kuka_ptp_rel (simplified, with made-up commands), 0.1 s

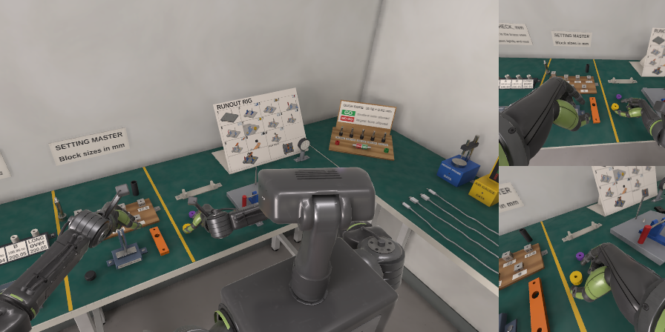R joints 79 15 -95 96 24 -81 150, 583 35 44, 49 50 -72, 71 -70 0, 33, tips 15 13 124, 15 80 126, 6 44 75, -10 40 66, -21 39 60. L joints 129 72 -121 119 81 -42 82, 498 222 203, 16 -61 -77, -97 -25 -1, 11, tips 15 -29 124, 15 -65 125, 7 -44 74, -10 -40 66, -21 -39 60. Torso joints 365. Base. Camera -264 292 882, 72 -40 -57, -48 -88 2

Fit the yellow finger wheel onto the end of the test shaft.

R: PTP_REL {A1 0.06, A2 -0.80, A3 -1.29, A4 -1.45, A5 -0.11, A6 1.10, A7 0.95}
R: GRIP(33.2)
L: PTP_REL {A1 0.04, A2 0.00, A3 0.02, A4 -0.01, A5 0.07, A6 -0.04, A7 -0.04}
L: GRIP(11.1)
